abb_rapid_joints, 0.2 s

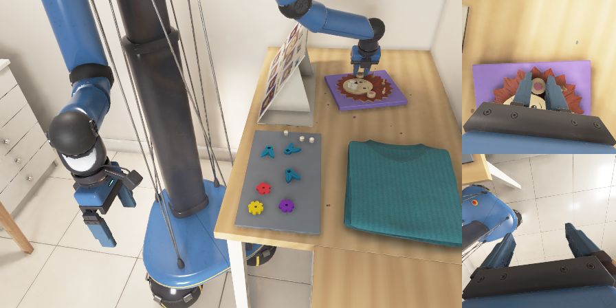R joints 16 -1 110 4 -104 115, 430 -302 203, 9 4 -99, 76 -64 5, 94. L joints 78 21 48 -25 -60 -106, 106 712 45, -31 26 -91, 63 78 0, 28. Torso joints 817. Base. Camera 977 -297 794, -67 33 -67, 50 86 -8
T_ROB_R: MoveAbsJ [15.9,-1.1,110.1,3.6,-104.4,115.0], vmax, fine, tool0;
T_ROB_R: g_MoveTo 94.0;
T_ROB_L: MoveAbsJ [77.7,21.1,48.3,-24.6,-60.4,-106.2], vmax, fine, tool0;
T_ROB_L: g_MoveTo 27.6;
Set_torso [816.7];
Set_base [0.0,0.0,0.0];

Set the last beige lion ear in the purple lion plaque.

T_ROB_R: MoveAbsJ [15.8,-1.1,110.1,3.5,-104.4,115.2], vmax, fine, tool0;
T_ROB_L: MoveAbsJ [77.7,22.3,45.0,-25.0,-58.5,-105.2], vmax, fine, tool0;
T_ROB_L: g_MoveTo 0.2;
Set_base [0.1,-0.1,0.0];
